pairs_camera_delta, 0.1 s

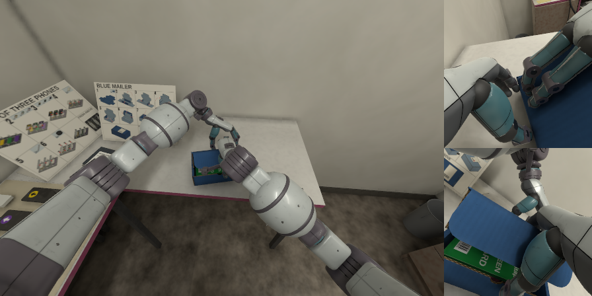R 9 51 722, -3 48 88, -9 -87 48, 117, tips 22 -9 152, 30 129 153, 6 129 154. L 10 -4 815, 4 89 45, -98 13 -15, 80, tips 21 -8 153, 30 -108 155, 6 -108 155. Base. Head -2 47. Camera 651, 0 -69 -73

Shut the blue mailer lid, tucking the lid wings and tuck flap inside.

R: position x=+0 y=-1 z=-1 rotation rx=+1.0 ry=-0.2 rz=-0.2 grip=-2 thumb thumb_x=-1 thumb_y=+1 thumb_z=+0 index index_x=+0 index_y=+1 index_z=+0 middle middle_x=+0 middle_y=-2 middle_z=+0 | L: position x=+0 y=+1 z=+0 rotation rx=-0.1 ry=+0.2 rz=+0.2 grip=-1 thumb thumb_x=+0 thumb_y=-1 thumb_z=+0 index index_x=+1 index_y=+2 index_z=+0 middle middle_x=+0 middle_y=+0 middle_z=+0 | base forward=+0 left=+0 turn_left=+0.0 | head pan=+0.0 tilt=-0.1
